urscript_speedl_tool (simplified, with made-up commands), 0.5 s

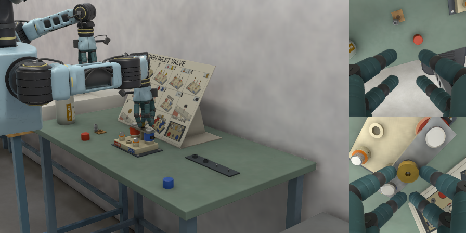R -107 486 1669, 8 100 -3, 22 1 98, 25, tips 19 -20 131, 19 21 131, -19 9 131, -19 -9 131. L -333 321 1803, 0 100 0, 35 0 -94, 24, tips 19 20 131, 19 -20 131, -19 -19 131, -19 19 131. Base. Camera 1354, 0 27 96, 100 1 0

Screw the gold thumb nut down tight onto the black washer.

right: speedl(in_tool([0.004, -0.016, -0.001, 0.08, 0.01, 0.94]), a=5)
right: rq_move(242)
right: set_thumb([0.000, 0.005, 0.001])
right: set_index([0.000, -0.007, 0.001])
right: set_middle([0.000, -0.004, 0.000])
right: set_ring([0.000, 0.005, 0.000])
left: speedl(in_tool([0.000, 0.000, 0.000, 0.00, 0.00, 0.00]), a=5)
left: rq_move(200)
left: set_thumb([0.000, 0.000, 0.000])
left: set_index([0.000, 0.000, 0.000])
left: set_middle([0.000, 0.000, 0.000])
left: set_ring([0.000, 0.000, 0.000])
set_base([0.000, 0.000, 0.000])
